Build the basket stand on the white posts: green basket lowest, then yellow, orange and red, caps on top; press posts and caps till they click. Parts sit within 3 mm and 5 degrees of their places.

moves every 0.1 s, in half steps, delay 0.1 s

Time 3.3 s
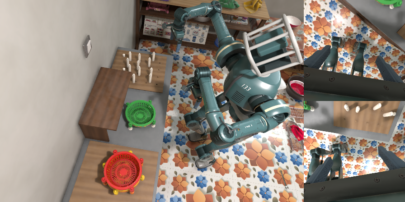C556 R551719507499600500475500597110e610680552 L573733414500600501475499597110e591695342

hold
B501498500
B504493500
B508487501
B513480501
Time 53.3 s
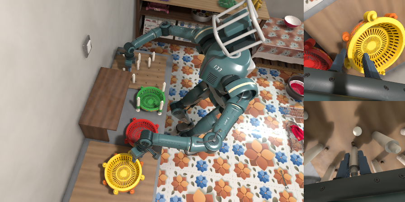C556 R477792516500600500512500599019e540725556 L500774338482597485426476437039e585716340

R519422468
R527416452
R532416443
R532416439
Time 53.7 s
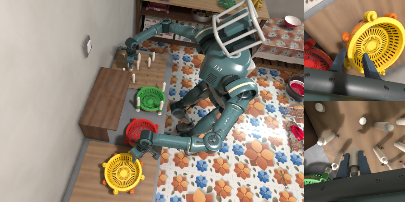C556 R482776509499600499512501599019e539720558 L500774338482597485426476437039e585716340

R534416439
R534416437
R534424439
R534444435e477478468
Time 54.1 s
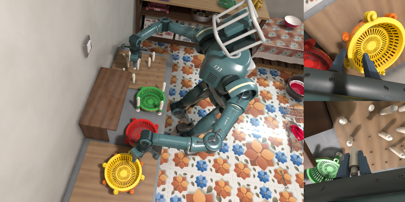C556 R489759496500600499512501599018e536715555 L500774338482597485426476437039e585716340

R537472433e481486470
R537514433
R537546431500500500500
R537566433
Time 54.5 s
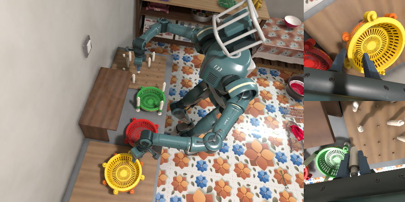C556 R496756482500600500512500599018e532713548 L500774338482597485426476437039e585716340

R534566441
R524558458
R512542477
R505524492
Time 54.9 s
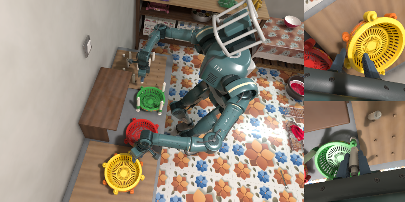C556 R502768471500600500512500599018e530720541 L500774338482597485426476437039e585716340

hold
hold
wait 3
R498498502
hold
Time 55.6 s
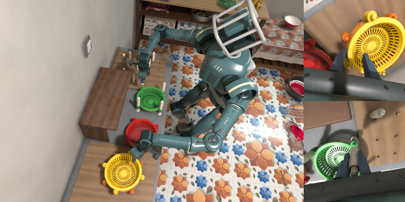C556 R503770471500600500512500599018e530721541 L500774338482597485426476437039e585716340

hold
hold
R500516498
R500532498
R502538498
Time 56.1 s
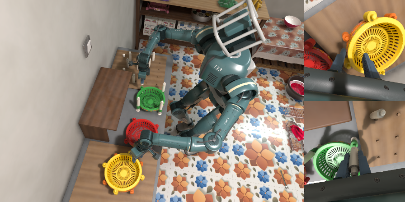C556 R502772471500600500512500599018e530722541 L500774338482597485426476437039e585716340

R500530500
R500526500
R500526500
R500528500
